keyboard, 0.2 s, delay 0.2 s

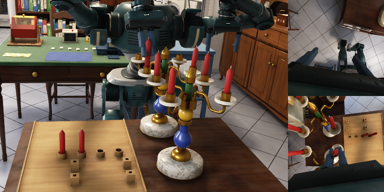R 27 237 977, 17 91 -37, -94 3 -35, 15. L 339 291 1342, 0 100 0, -98 0 -18, 110. Base. Camera 543, 2 36 93, 100 -7 0

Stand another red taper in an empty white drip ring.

R> f10 x15
